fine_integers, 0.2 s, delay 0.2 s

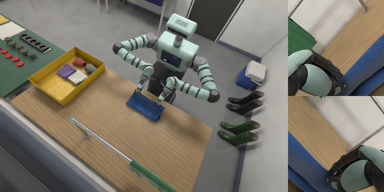R 502 -70 917, 23 0 -97, 97 -1 23, 1, tips 14 37 102, 18 50 105, 4 50 104. L 500 110 918, 23 -1 -97, -97 1 -23, 2, tips 13 -34 103, 17 -48 105, 4 -50 105. Base. Camera 1029 200 1832, -49 -20 -85, -53 84 10
50236,-7034,91746,21054,20945,2444,72,1408,3660,10241,1770,5027,10494,382,4956,10427,49978,10959,91803,-20909,21075,-2556,181,1346,-3436,10287,1735,-4802,10459,392,-4953,10454,0,0,0

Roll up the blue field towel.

48730,-7041,89883,20785,20721,2670,31,1458,4611,9849,1713,4122,10165,328,4637,10316,48488,11029,89933,-20707,20874,-2880,0,1449,-4509,9881,1748,-3926,10137,403,-4627,10313,2,0,0
